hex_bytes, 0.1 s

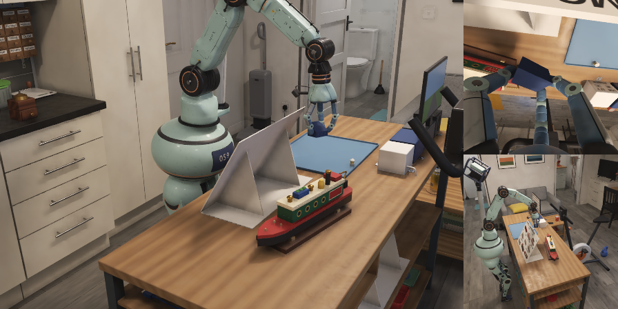R 292 500 1505, 8 100 -6, 84 -3 54, 40, tips 0 -52 147, 13 9 150, -13 9 150. Base. Camera 719, -1 37 93, 100 2 0

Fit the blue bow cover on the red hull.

70171482280D7E6960D2C800800800800800800800800800800800800
